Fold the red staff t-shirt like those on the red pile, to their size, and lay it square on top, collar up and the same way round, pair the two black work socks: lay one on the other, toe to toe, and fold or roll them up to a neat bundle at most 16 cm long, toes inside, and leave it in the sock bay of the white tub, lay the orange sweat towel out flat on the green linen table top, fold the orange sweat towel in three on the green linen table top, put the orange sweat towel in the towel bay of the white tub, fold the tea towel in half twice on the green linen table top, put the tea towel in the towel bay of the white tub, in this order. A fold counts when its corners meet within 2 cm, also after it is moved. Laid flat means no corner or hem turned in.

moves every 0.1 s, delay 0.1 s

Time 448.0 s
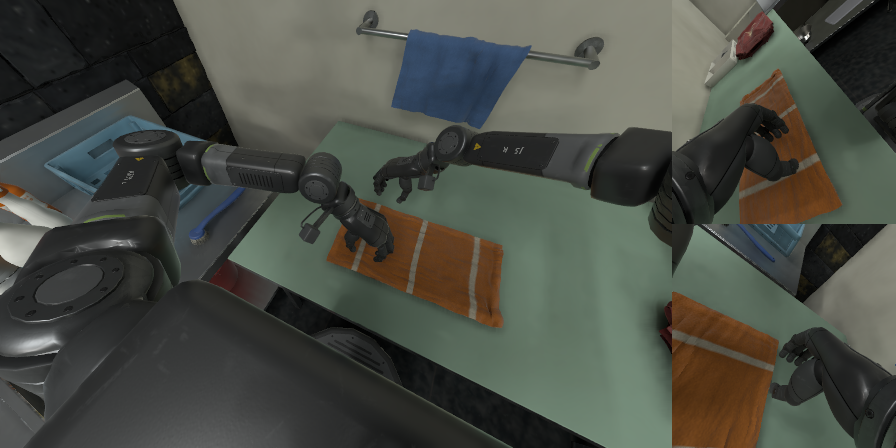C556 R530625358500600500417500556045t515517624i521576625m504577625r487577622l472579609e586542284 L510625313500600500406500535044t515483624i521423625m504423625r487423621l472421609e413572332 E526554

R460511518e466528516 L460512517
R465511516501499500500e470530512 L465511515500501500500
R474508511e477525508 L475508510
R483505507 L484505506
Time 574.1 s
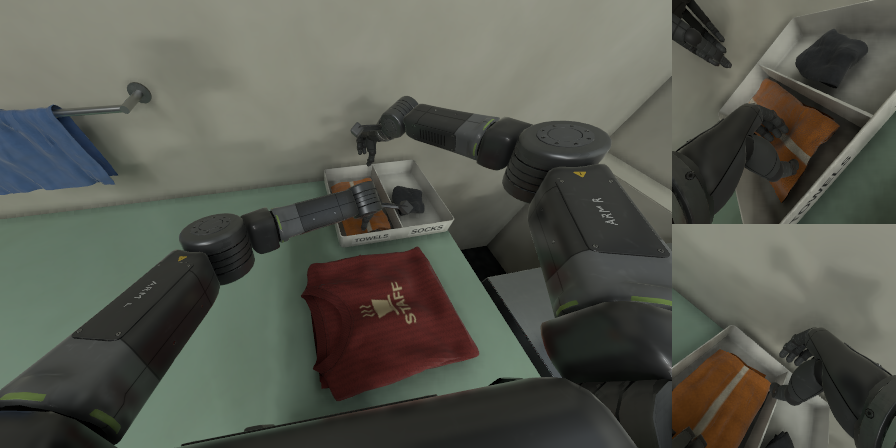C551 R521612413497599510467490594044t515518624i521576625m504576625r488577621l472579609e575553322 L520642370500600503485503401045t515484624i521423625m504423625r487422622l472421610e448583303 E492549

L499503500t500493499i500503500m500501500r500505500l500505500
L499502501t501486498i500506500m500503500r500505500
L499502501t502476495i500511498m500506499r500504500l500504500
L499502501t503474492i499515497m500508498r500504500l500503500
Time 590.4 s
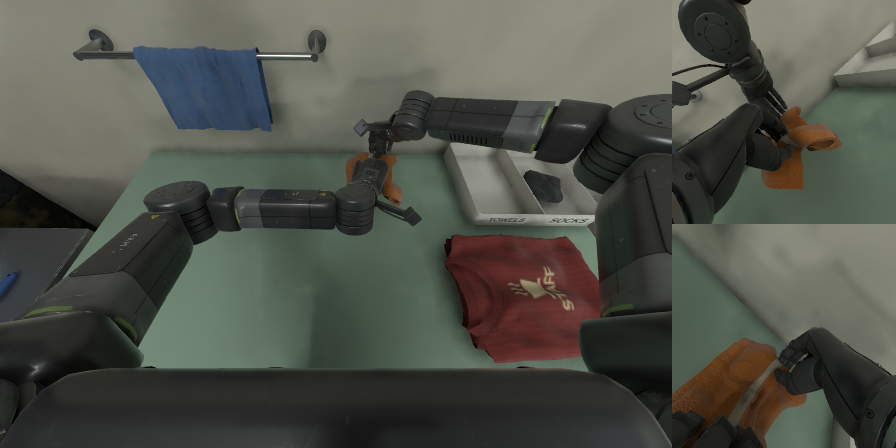C557 R524615384499600506480494598006t517540623i520562626m503560626r487554622l473555609e590549309 L521613353515587546472549417006t517459622i521436626m504439626r487444622l472444610e427585311 E500554

R474513473499502500500 L473512474e473509489
R475513474500502500500t501525489 L474513474500501500500e473508488
R476514475 L475513475500501500500
R476515476500501500500m501490496 L475514476
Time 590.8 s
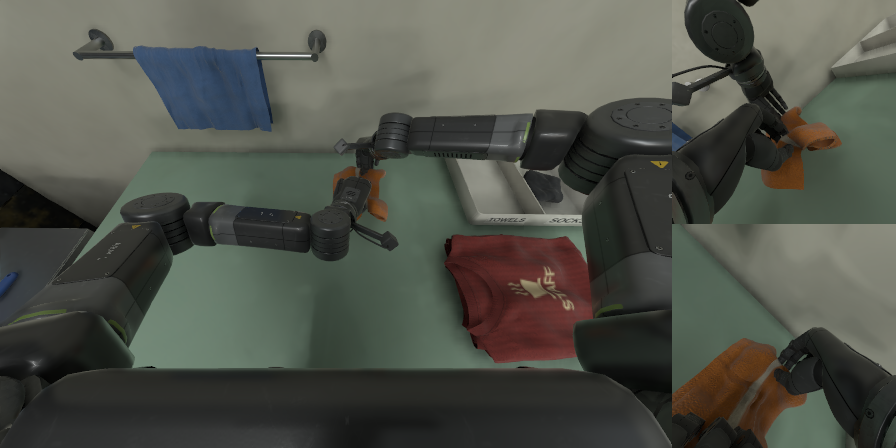C557 R516619376499600505482495598006t517540623i520562626m503560626r487554622l473555609e587551311 L513618344516587546471549417006t517459622i520436626m504439626r487444622l472444610e417589307 E500554

R477516477r500498500e486509506 L476515476500501500500
R478519477500501500500i500480493e485510506 L476517476
R479521479t501525488l500499500 L477519477
R481522480 L479520479
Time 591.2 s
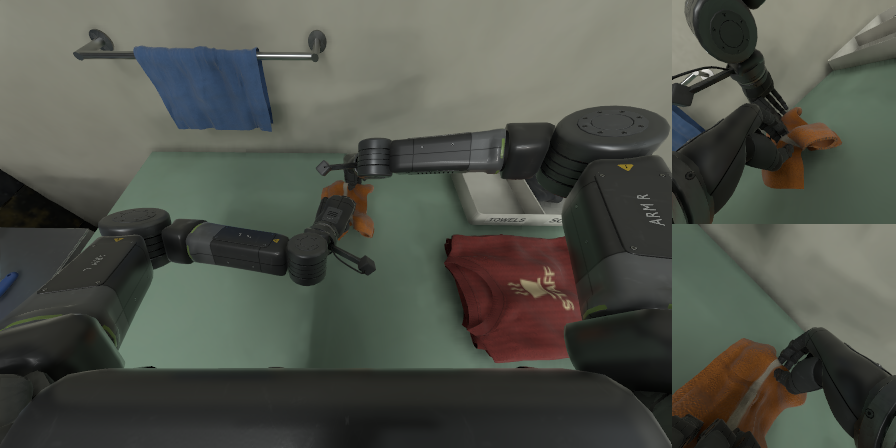C557 R506627366499600505483495598006t517540623i521562626m504560626r487554623l473555609e582554313 L502624334517587546470549418006t517459622i520436626m504439626r487444622l472444610e408592301 E500554

R484522483m501489495r500497499 L482519482
R489517488 L487515486
R492512492 L492511491e492502493
R497510496 L497507495e496500498
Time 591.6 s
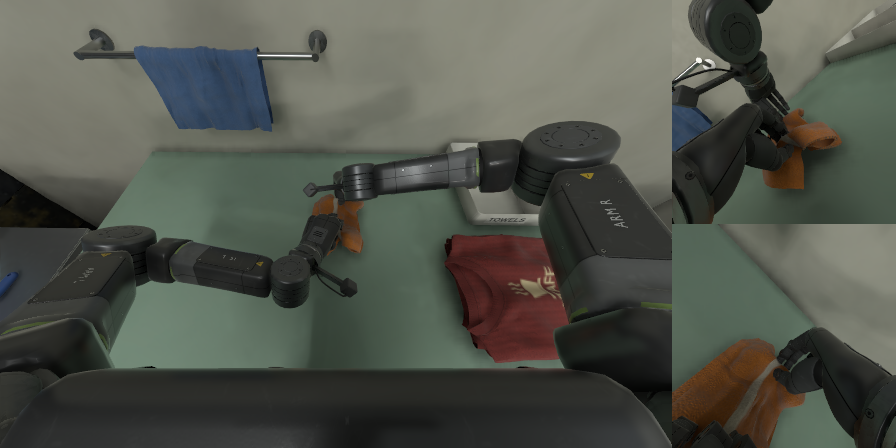C557 R500635360499600505484495598006t518540623i523561626m504560626r487554622l473554609e577561315 L496631328517587545470549418006t517459622i520436626m504439626r487444622l472444610e401596294 E500554

R499511498 L499506498
R501511499 L500506499500500500500
R500509499 L500505500
R500507499 L500503499
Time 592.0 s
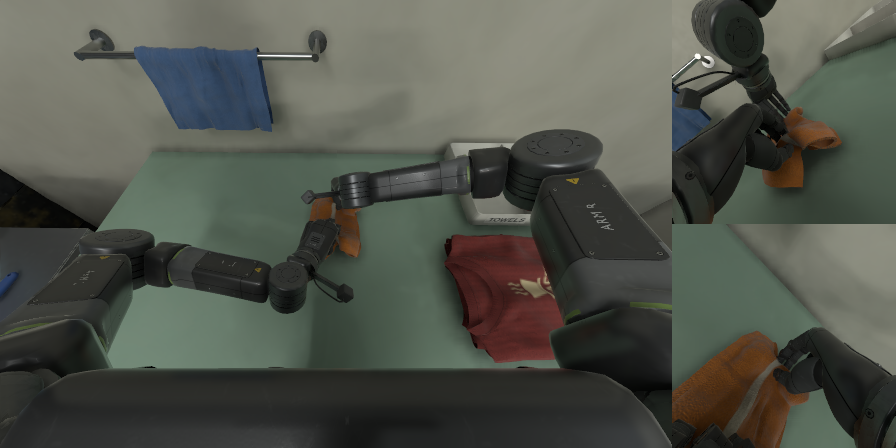C557 R499640359499600505484495599006t518540623i523561626m504560626r487553622l473554609e575564315 L494635326517587545470548418006t517459622i520436626m504439626r487444622l472444610e400596293 E500554

R500506499 L500502499
hold
Rt500526488
hold
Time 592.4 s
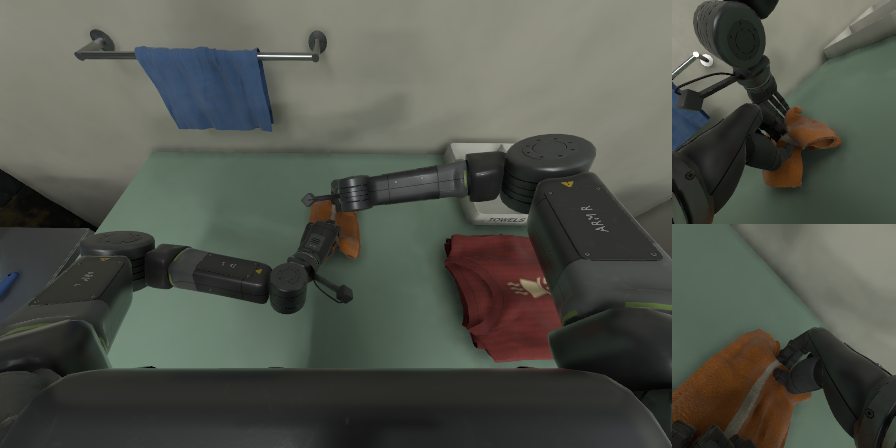C557 R498641359499600506484494598005t518540623i523561626m504559626r487553622l473554609e575565315 L494636327517588545470548418006t517459622i520436626m504439626r487444622l472444610e400597293 E500554

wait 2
L501499500
L502499501
hold
L502499500
hold
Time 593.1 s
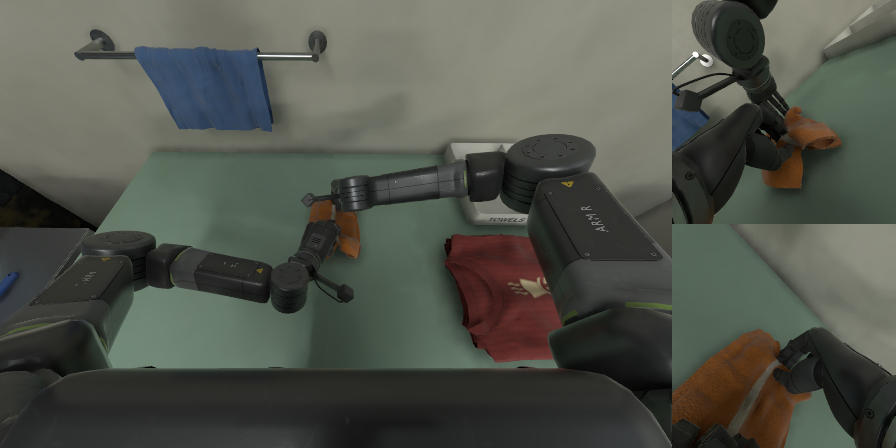C557 R498641359499600506484494598005t518540623i523561626m504559626r487553622l473554609e575565315 L495636327517588545470548418006t517459622i520436626m504439626r487444622l472444610e400597293 E500554

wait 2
R501503500t500523489i497482493m500490496r501500499l500501500
R501503501499500500500t498512495i498489496m500494497r501503499l500504500
R501503502498500499500t497497500i499498498m500501499r501507499l499509500
R501503503t497495501i500499499r500506500l500506500
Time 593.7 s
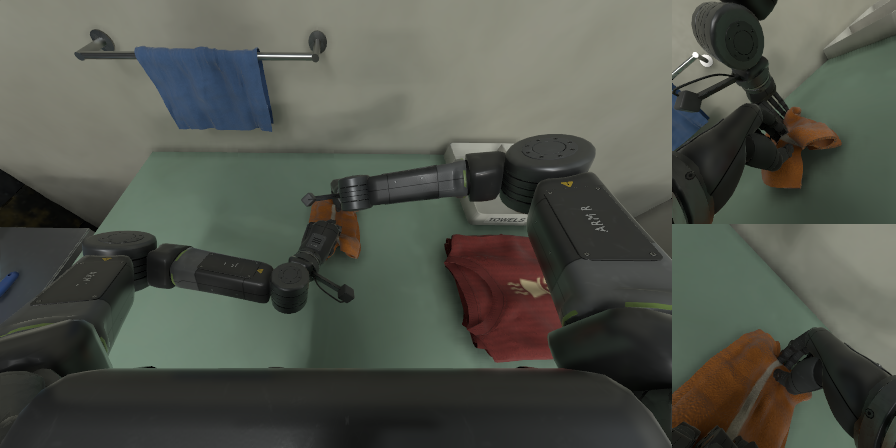C557 R498641359499600505483495598006t518539623i522561626m504559626r487555621l473556609e575565315 L495636327517587545470548418006t517459622i520436626m504439626r487444622l472444610e401597294 E500554

R501503503t497489501i499504499m500506500r500510500l500509500e498497501
R502502502499500500500t496492501i499502500m500503500r500505500l500504500
R502502502t496488501i499507500m500507500r500506500l500507500
R502502502i500505500m500505500r500502500l500503500
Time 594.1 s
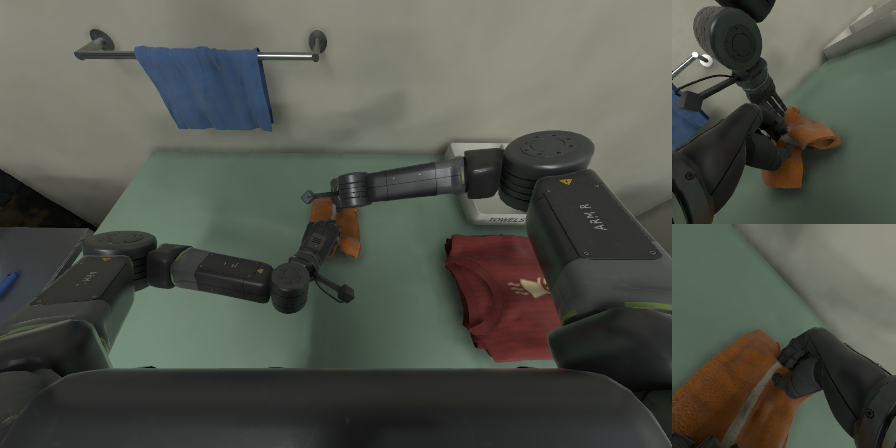C557 R498642360500600504483496598017t516532624i521563625m504564625r488564621l472565609e574564315 L495636327517588545470548418006t517459622i520436626m504439626r487444622l472444610e401597293 E500554

R501501502t497487500i500508500m500508500r500505500l500505500
R501501502499500500500t497489500r500503500
R501501502t497487500i500508500r500505500l500505500
R501501502t497487500i500504500m500502500r500505500l500505500
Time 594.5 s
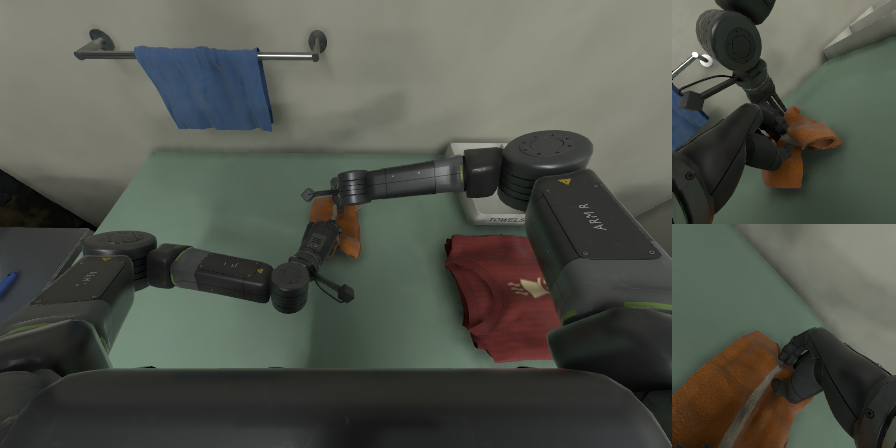C557 R498642361500600503483497599033t515523624i521571625m504572625r488569621l472571609e573564315 L495636327517588545470548418006t517459622i520436626m504439626r487444622l472444610e401597293 E500554

R501501501i500501500
R501501501t498490500i500501500m500502500r500504500l500504500
Rr500502500
R500500501t499494501i500501500
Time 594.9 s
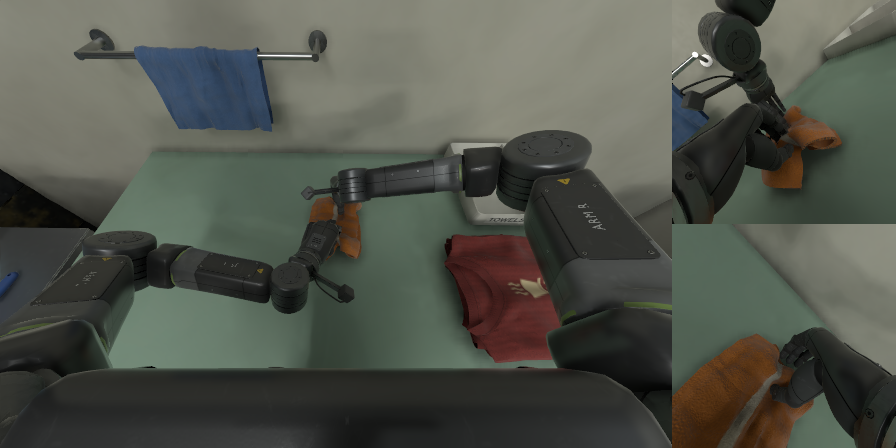C557 R498642363500600503483497599044t514515623i521574625m504574625r488575621l472576609e573564316 L495636327517588545470548418006t517459622i520436626m504439626r487444622l472444610e401597293 E500554

Rt501503501i500498500m500499500r500496500l500496500
Rt502513500i500494500m500497500r500494500l500494500
R501496499500500500500t503521497i500491499m500495499
R501492499t502522496i500491498m500495499r500497500l500497500
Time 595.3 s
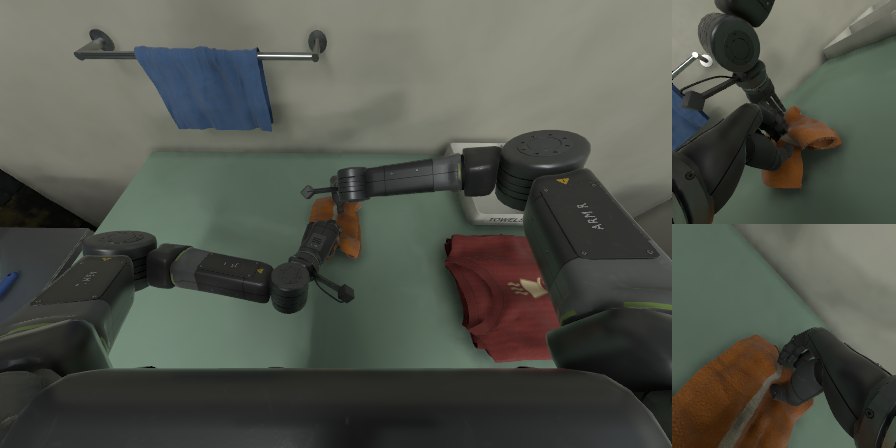C557 R498642363500600502483498599037t515519624i521571625m504572625r488570621l472572609e573564316 L495636327517588545470548418006t517459622i520436626m504439626r487444622l472444610e400597293 E500554

R501489501t501512498i500494499m500495499r500496500l500496500
R501487503t500501500i500498500m500496500r500495500l500495500
R504480506t499496502i500500501r500495500l500495500
R506472508e506481500
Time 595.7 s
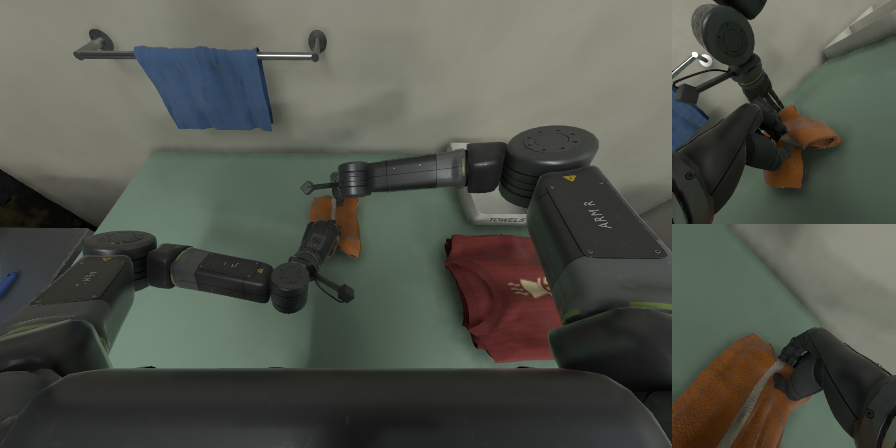C557 R498638363500600502483498599019t516532622i521565624m504566624r488565621l472567609e573562315 L495636327517588545470548418006t517459622i520436626m504439626r487444622l472444610e400597293 E500554

R510466509502497500500t499496501i500502501m500502501r500501500l500501500e512477498
R512465509504494501500t500495501i500504501m500503501r500505500l500505500e518478495
R517466508506490502500t500491501i500508501m500507501r500510500l501510500
R520467507507487502500t500496501i500504500m500503500r500505500l501505500
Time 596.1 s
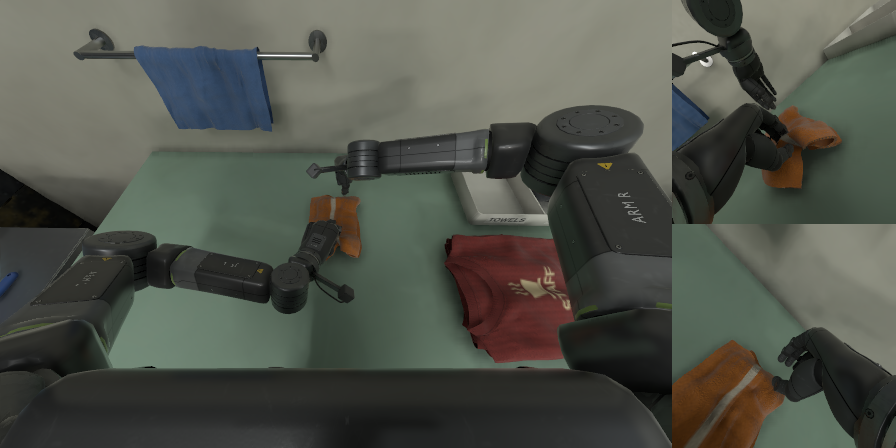C557 R502626367499600506478494597027t515527624i521568626m504568625r488567621l472569610e578555315 L495636327517587545470548418006t517459622i520436626m504439626r487444622l472444610e401597293 E500554

R523470505507486502500t500495500i500504500m500504500r500505500l500505500
R522474504507488502500
R518481503505491502500t500498500
R512487501503494501500
